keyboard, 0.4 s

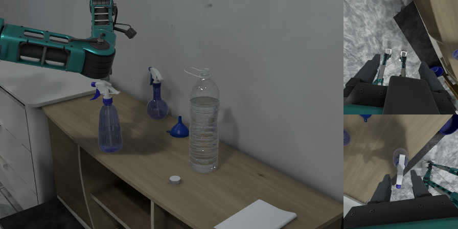R -209 461 1430, 0 100 0, -2 0 -100, 46. L -627 399 1530, 0 100 0, 99 0 -14, 94. Camera 724, 0 39 92, 100 1 0

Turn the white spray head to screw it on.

R> d1 f17 e1
